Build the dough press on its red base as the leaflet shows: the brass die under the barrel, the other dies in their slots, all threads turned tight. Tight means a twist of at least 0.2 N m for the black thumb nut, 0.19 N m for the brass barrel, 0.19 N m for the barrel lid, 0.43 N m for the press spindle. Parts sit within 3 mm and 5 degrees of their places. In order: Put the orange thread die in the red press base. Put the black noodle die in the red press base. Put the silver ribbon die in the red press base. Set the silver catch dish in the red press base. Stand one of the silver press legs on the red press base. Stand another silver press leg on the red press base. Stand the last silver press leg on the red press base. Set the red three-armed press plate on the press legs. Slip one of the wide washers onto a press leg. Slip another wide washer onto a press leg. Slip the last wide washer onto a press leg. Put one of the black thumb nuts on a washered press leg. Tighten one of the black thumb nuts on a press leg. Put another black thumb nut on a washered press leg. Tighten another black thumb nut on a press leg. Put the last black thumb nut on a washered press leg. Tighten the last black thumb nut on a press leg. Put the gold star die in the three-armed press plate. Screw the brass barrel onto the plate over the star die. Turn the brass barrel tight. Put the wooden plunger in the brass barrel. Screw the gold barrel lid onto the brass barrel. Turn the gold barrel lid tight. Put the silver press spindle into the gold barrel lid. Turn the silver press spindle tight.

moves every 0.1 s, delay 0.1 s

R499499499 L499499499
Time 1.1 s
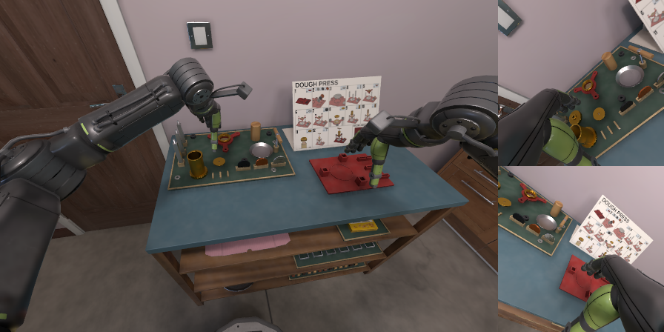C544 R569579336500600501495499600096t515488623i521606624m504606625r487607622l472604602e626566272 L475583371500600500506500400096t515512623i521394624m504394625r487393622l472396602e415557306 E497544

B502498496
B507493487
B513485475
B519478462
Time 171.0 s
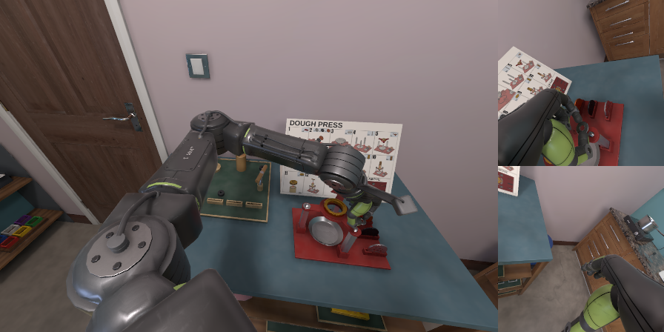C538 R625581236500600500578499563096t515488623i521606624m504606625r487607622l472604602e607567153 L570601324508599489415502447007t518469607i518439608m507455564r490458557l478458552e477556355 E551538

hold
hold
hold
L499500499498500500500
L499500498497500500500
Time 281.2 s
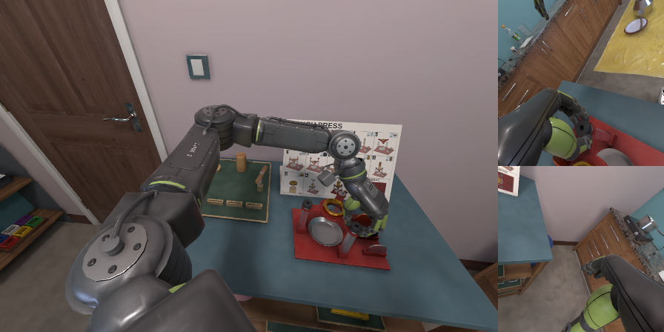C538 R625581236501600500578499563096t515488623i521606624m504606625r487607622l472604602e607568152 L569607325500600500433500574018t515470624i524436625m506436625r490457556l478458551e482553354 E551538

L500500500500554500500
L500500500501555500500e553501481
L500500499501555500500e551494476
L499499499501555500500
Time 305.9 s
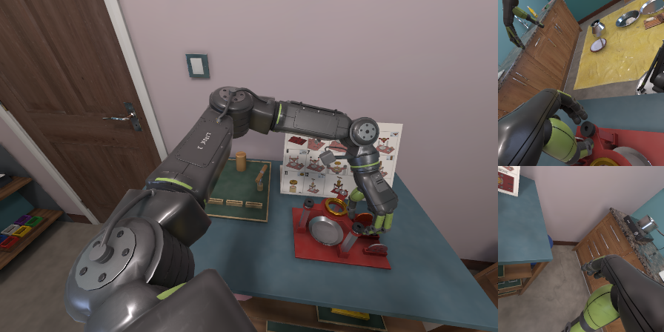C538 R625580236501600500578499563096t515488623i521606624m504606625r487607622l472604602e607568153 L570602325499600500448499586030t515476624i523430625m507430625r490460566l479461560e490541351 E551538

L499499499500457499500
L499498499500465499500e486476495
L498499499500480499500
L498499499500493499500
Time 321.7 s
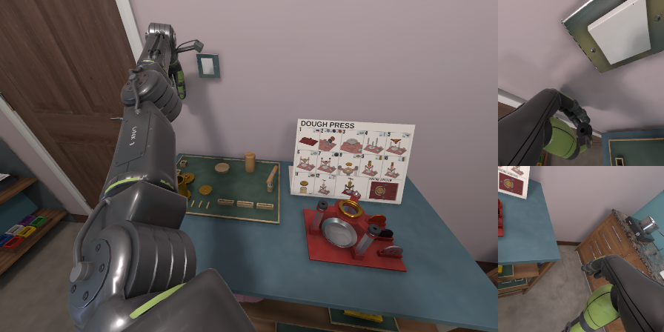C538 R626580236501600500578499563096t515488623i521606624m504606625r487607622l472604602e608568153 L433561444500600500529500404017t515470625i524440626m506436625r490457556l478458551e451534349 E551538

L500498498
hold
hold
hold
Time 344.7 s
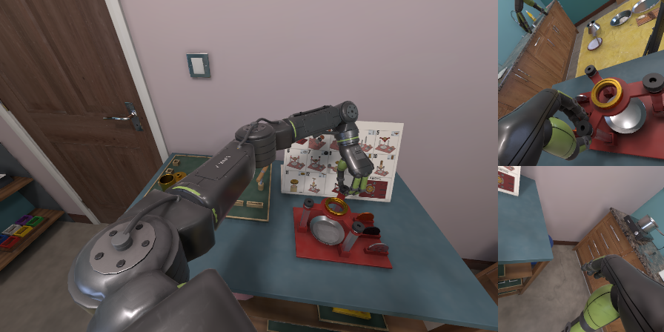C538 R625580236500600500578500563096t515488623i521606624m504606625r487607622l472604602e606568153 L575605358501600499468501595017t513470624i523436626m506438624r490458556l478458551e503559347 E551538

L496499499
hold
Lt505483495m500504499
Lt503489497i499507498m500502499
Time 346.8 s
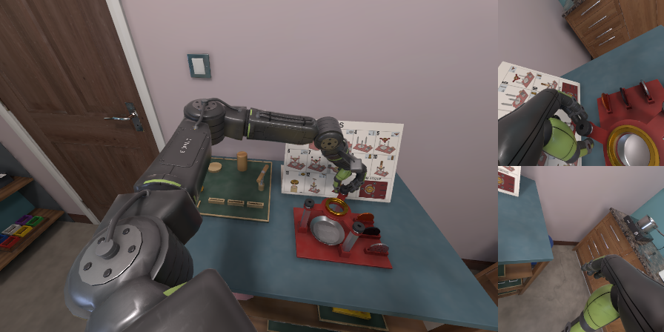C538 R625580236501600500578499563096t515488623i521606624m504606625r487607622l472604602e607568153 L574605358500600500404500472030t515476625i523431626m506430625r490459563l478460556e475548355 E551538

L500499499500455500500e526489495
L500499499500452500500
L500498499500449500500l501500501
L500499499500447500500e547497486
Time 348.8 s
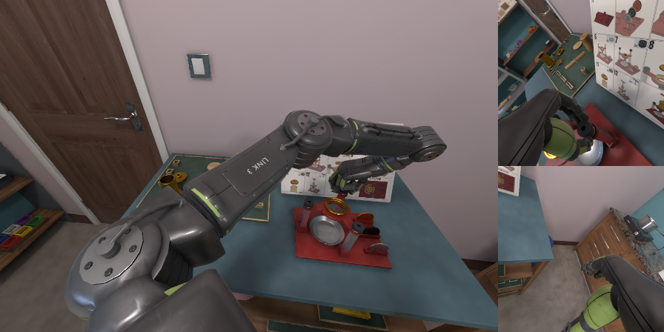C538 R625581236500600500578499563096t515488623i521606624m504606625r487607622l472604602e607568153 L575605357500600500592500461022t515472625i524435626m506434626r490460566l478461560e525547331 E551538

L498499500500502500500t501492498i500504499m500502499r500500499l501499499
L499499499500511500500t502485496i499507498m500504498r500500497l501500497
L499499500500523500500t502481494i499509497m500507497l501500497
L498499500500537499500t501484495i498510497r500500497l501500497e477481516
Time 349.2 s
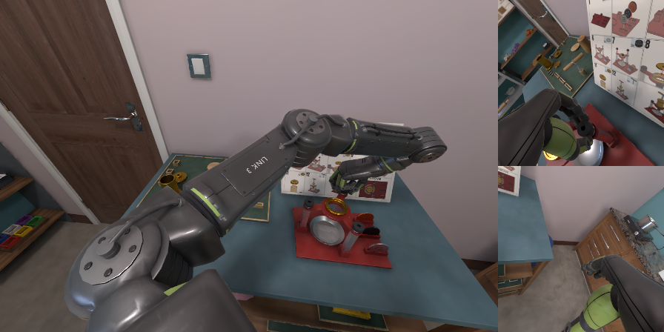C538 R625581236500600500578500563096t515488623i521606624m504606625r487607622l472604602e607568153 L575605357500600500589500454019t515470624i524436626m506437625r490460565l479461559e523546332 E551538

L497499500500548499500t501483495i498512496m500506498r500500497l501500497
L497498500500552500500
L498498500500553500500r500500497l500500498
L499499500500553500500l500500498e460490519
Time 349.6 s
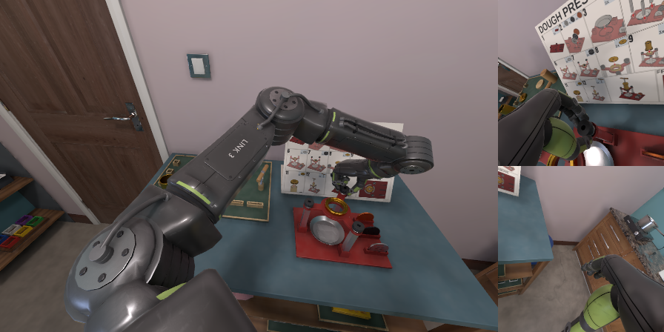C538 R625580236500600500578499563096t515488623i521606624m504606625r487607622l472604602e607568153 L574605358500600500541500409017t515470624i524436626m506438624r490460561l479461555e511538341 E551538

L499499499500553500500r500499497l500499498
L498499499500553500500
L498498499499553499500e455504515
L498498498499550499500t501484495r500499498l500499499
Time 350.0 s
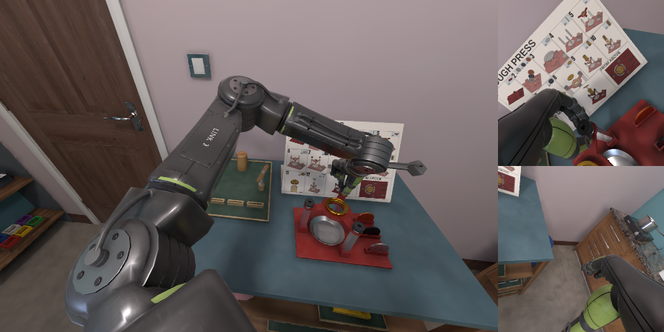C538 R625580236500600500578499563096t515488623i521606624m504606625r487607622l472604602e607568153 L574605358500600501462500407017t515469624i524435626m506438624r490459558l479460553e492536349 E551538

L498499498500546500500e470504507
L498499498499542500500
L499499498499537500500t502485495r499499499l500499499
L499499498499534499500
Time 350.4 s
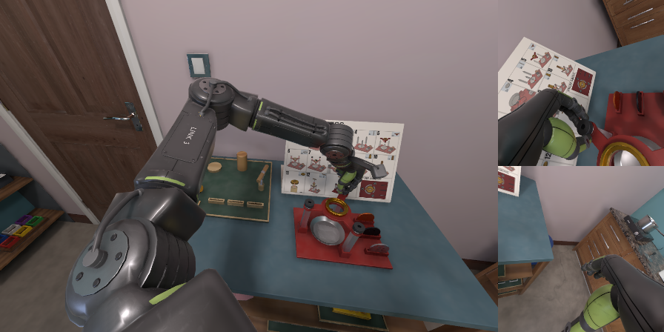C538 R625580236501600500578499563096t515488623i521606624m504606625r487607622l472604602e607568152 L574605357499600501411500454017t515468624i524435626m506437625r490459556l479459552e478538352 E551538

L499499498499533499500
L499500498499533500500e501527504
L499500498499534500500e506534503
Re501501502 L498499498499537501500e515538502
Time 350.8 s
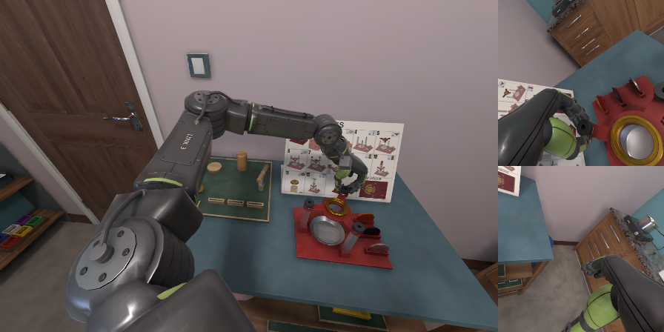C538 R625580236501600500578499563096t515488623i521606624m504606625r487607622l472604602e607568152 L575605358501600501400500504017t514469624i524435626m506437625r490458556l478458551e476546354 E551538

L498500498499542501500e528536497
L498501499499546501500
L498501498499549501500
L498500498499550501500
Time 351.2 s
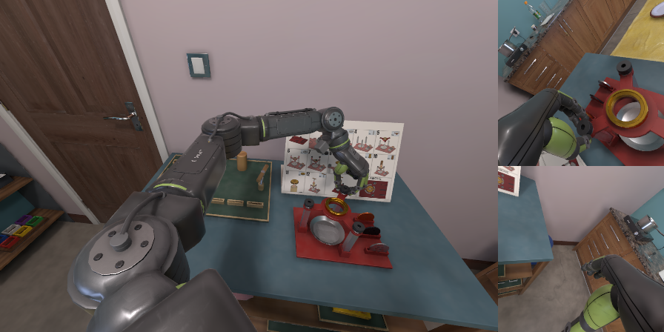C538 R625580236501600500578499563096t515488623i521606624m504606625r487607622l472604602e607568153 L575605358501600501421500562017t514469624i524435626m506437625r490458556l478458551e486559353 E551538

L497500498499544501500e558496476
L497500498500534501500
L496499498500519501500
hold
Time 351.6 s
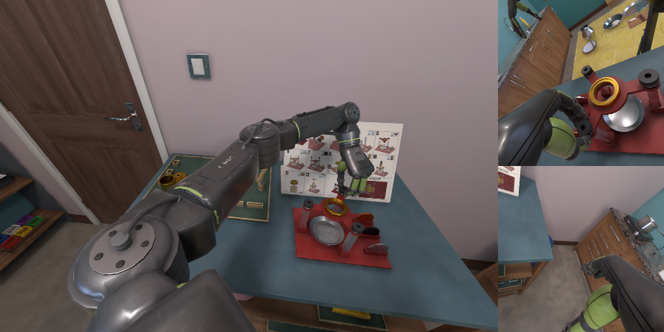C538 R625581236500600500578500563096t515488623i521606624m504606625r487607622l472604602e606568152 L575606358502600500474500597017t514469624i524436625m506438624r490458556l478458551e508559344 E551538

hold
Lt505483495r500499500
Lt504487497i499508498m500504498
L496499499500500501500t501496499i500503499m500502499
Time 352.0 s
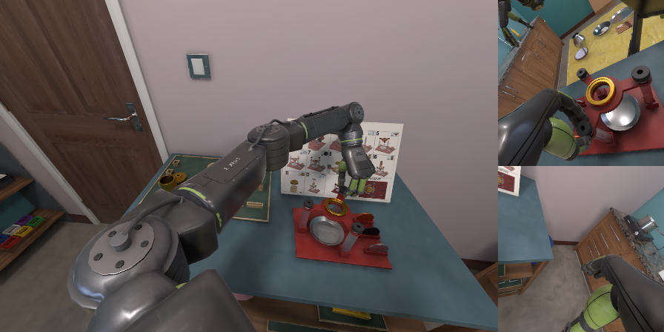C538 R625581236500600500578500563096t515488623i521606624m504606625r487607622l472604602e606568152 L575606358502600500480500598017t513470624i524437625m506438624r490458556l478458551e510559343 E551538

Lt500501500i500499500m500499500r500501500
Lt500503500i500497500m500497500
L496500500500497501500t500504500i500495500m500495500
L497500500500488501500
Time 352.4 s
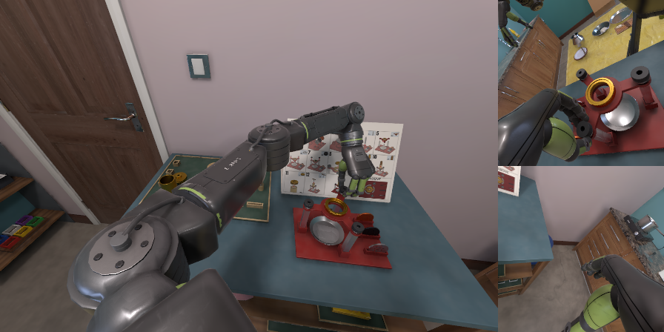C538 R625581236500600500578499563096t515488623i521606624m504606625r487607622l472604602e606568152 L575606358501600500481500598021t513473624i524435625m506437625r490458556l478458551e511558343 E551538

L498499500500477500500i500497500m500497500
L498499500499465499500t501501500r500501502l500501501e455501522
L498499500499456499500t502501500m500498501r500501506l501502505
L498499499499452500500r500501505l500501504
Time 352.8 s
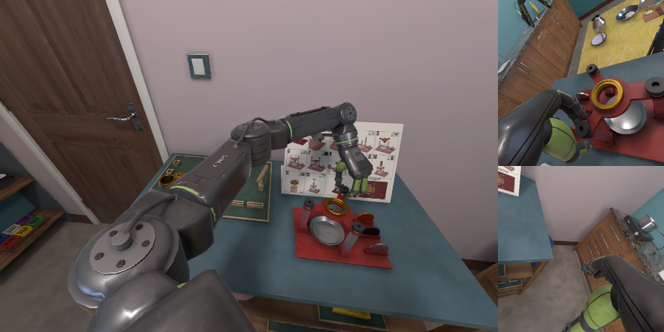C538 R625581236500600500578499563096t515488623i521606624m504606625r487607622l472604602e607568153 L574606358500600501450499587028t513475624i524431625m506432624r490459556l478459551e498559349 E551538

L499497499500450499500t501500500l500501503e454491511
L499497498500453498500r500500502l500500502
L499498498499459498500r500500502e476483503
L500499498499462499500r500500502l501500502
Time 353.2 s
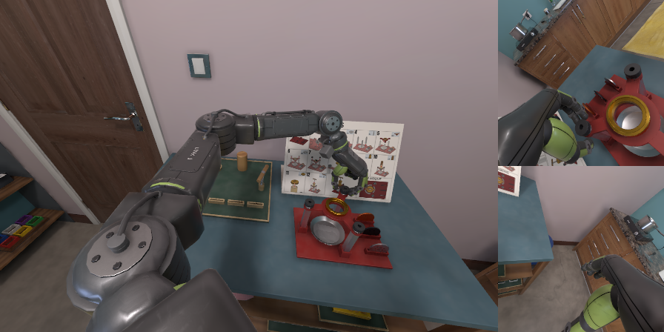C538 R625580236501600500578499563096t515488623i521606624m504606625r487607622l472604602e607568153 L574605358500600501405499532030t515476624i524431625m506431625r490460562l478460556e479556355 E551538

L500499499500463500500r500500502
L499499499500464500500r500500502l500500501e500482498
L499498499500463499500l500500501
L499498499500460499500r500500501l500500501
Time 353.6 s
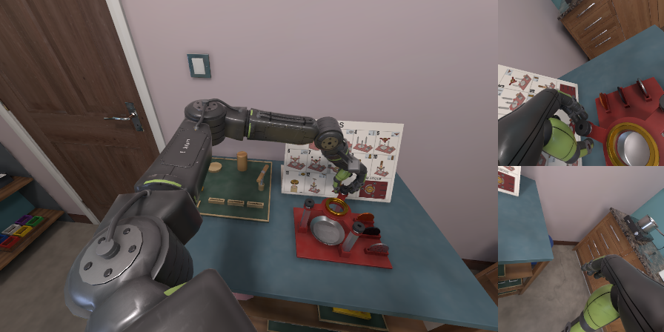C538 R625580236501600500578499563096t515488623i521606624m504606625r487607622l472604602e607568153 L574605357500600500403500477030t515476624i524431625m506431625r490460564l479460558e475547354 E551538

L500498499499458500500
L500500499499454500500e532491494
L500500499500450500500l501501501
L500499500500448500500
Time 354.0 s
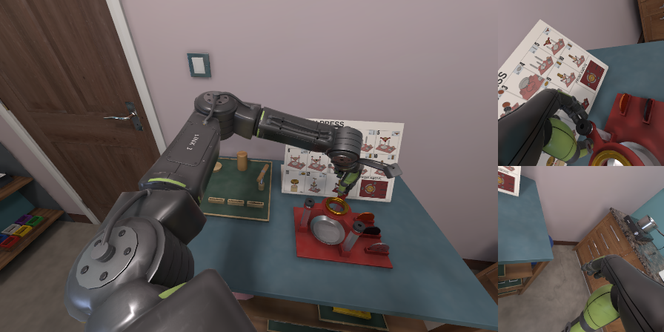C538 R625580236501600500578499563096t515488623i521606624m504606625r487607622l472604602e607568153 L574605357500600499436500423030t515476624i524430626m506431625r490460565l478460558e483544353 E551538

L500499499500447501500e548500484
L500499499500447501500r500500501
L499499499500446501500e545507479
L499501499499447501500e543506476
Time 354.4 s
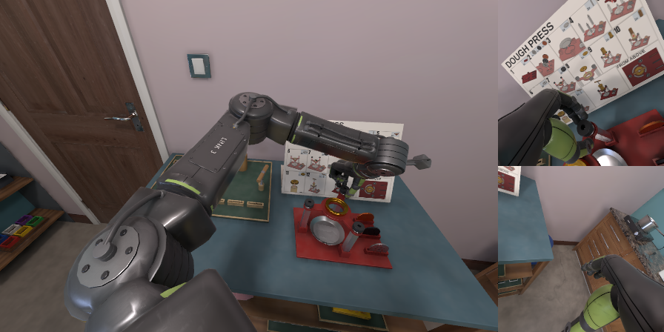C538 R625581236500600500578500563096t515488623i521606624m504606625r487607622l472604602e607568153 L575605358501600500510500401030t515476624i524431625m506431625r490460566l479461559e502544347 E551538

L499501499499447501500e542499471
L499499499500452500500e537500472
L499497499500460500500
L498499500499474500500
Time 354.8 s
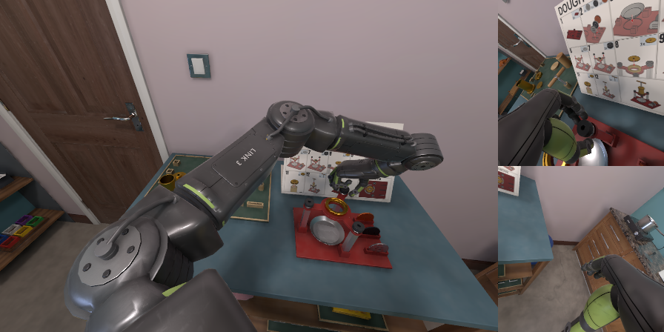C538 R625580236501600500578499563096t515488623i521606624m504606625r487607622l472604602e607568153 L575605357500600500577500437030t515476624i524431625m506431625r490460566l479461559e519544336 E551538

L498500500500489500500
hold
hold
hold
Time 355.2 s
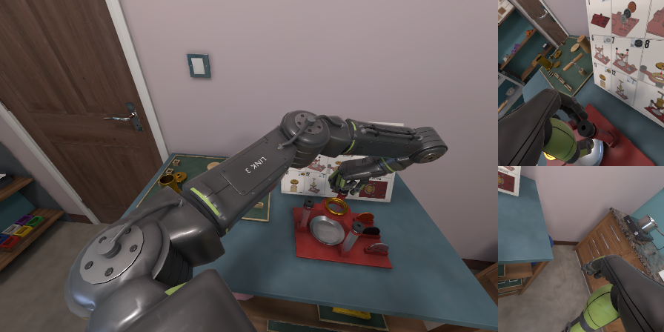C538 R625580236501600500578499563096t515488623i521606624m504606625r487607622l472604602e607568153 L575605357500600500590500457030t515476624i524431625m506431625r490460566l479461559e524547332 E551538

Lt500495500i500505500m500505500
hold
Lt500495500i500506500m500505500
Lt500496500i500501500m500505500
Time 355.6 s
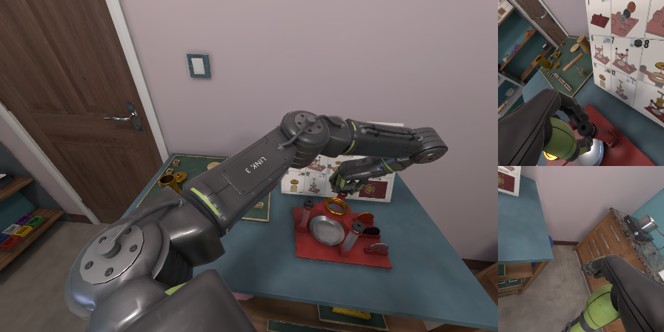C538 R625580236500600500578499563096t515488623i521606624m504606625r487607622l472604602e607568153 L575605357500600500590500457022t515472624i524434626m506435626r490460566l479461559e524547332 E551538

Lt501496499i499503499m500502499
L498499500500502500500t501490497i499506498m500504498r500500497l500499498
L498500500500512500500t502486496i499508498m500505497l500500497
L498499501500525499500t501489497i499506498m500504498r500500497
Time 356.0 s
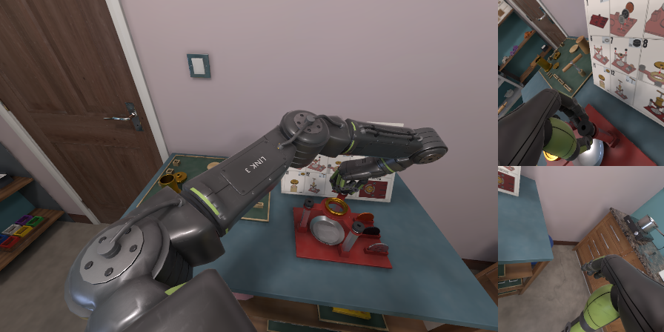C538 R625580236500600500578499563096t515488623i521606624m504606625r487607622l472604602e607568153 L575605357500600500588500453019t515470624i524435625m506437625r490460565l479461558e524547332 E551538

L498499501500540499500t501489497i499508498m500504499r500500497l501500497e475483518
L498499500500552500500r500500497
L498499499500557500500t500488497r500500497l501499498
L498499499500557500500t500487496i499509498m500505498r500500497l500500498e456487522
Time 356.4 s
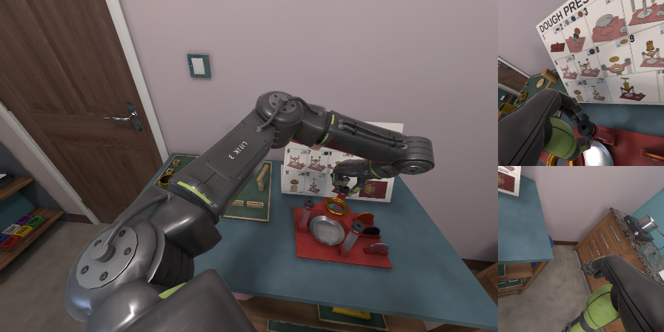C538 R625580236500600500578499563096t515488623i521606624m504606625r487607622l472604602e607568153 L575605357500600500541500409018t515470624i524435625m506438625r490460561l479461555e513541340 E551538

L498499499500557500500t501485495i498510497l500500498
L499499499499558500500t501484495m500506497r500499497l500500498e451499519
L499499499499557500500l500499498
L498499498500554500500i499511497e457506512
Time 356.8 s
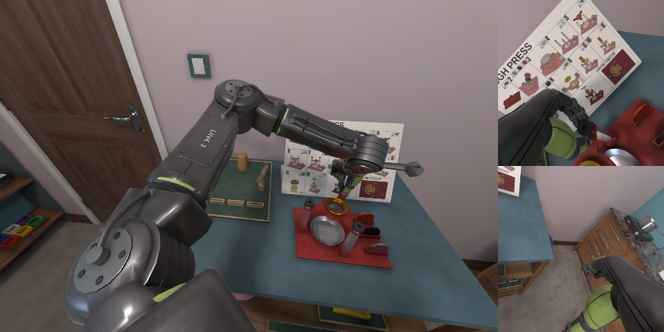C538 R625580236500600500578500563096t515488623i521606624m504606625r487607622l472604602e607568153 L575606357500600500456500410017t515469624i524435626m506438625r490459558l479460552e493538349 E551538

L498499498500548499500e467502507
L499499497499541499500t500486496r499499499l500499499
L499499497499537500500
L499499498499535500500
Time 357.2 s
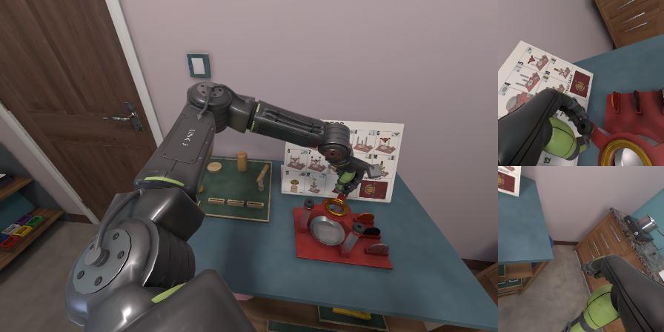C538 R625580236501600500578499563096t515488623i521606624m504606625r487607622l472604602e607568152 L574606357500600501409500459017t514468624i524434626m507437625r490458556l478459551e478539352 E551538

L499499498499534500500m499508497r500498499l500499500
L498499497499533500500e502526504
L498500497499534500500e505534503
L498500498499537501500e515539501
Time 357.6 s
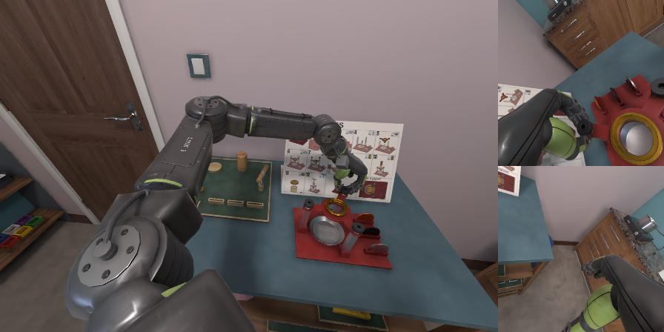C538 R625581236501600500578499563096t515488623i521606624m504606625r487607622l472604602e607568152 L574606358501600501400501509017t514468624i524435626m506437625r490457556l478458551e475547354 E551538

L498500498499541501500
L498500498499546501500
L498501498499551502500
L497501497499550502500
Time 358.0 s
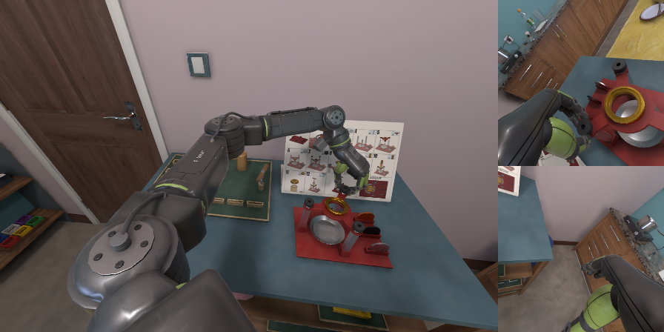C538 R625580236501600500578499563096t515488623i521606624m504606625r487607622l472604602e607568153 L575605358501600502427500568017t514468624i524435626m506437625r490457556l478458551e485558353 E551538

L497500497499544501500t503486496
L497500497499532501500
L496500498499515501500
Lt504484495m500506498
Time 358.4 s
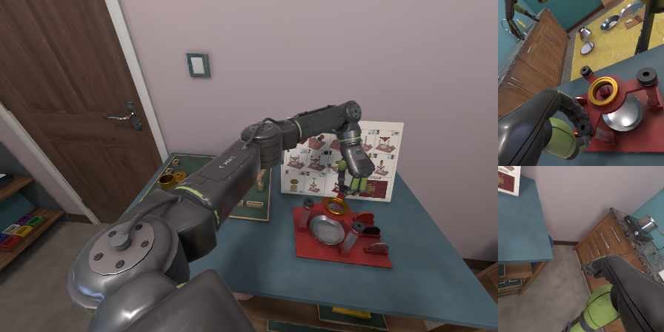C538 R625580236500600500578500563096t515488623i521606624m504606625r487607622l472604602e606568153 L575605358502600500474500597017t513469624i524436626m505438625r490457556l478458551e506559345 E551538

hold
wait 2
Lt502491498i499505499m500503499
Lt500499500i500501500m500501500
Lt500502500i500498500m500498500
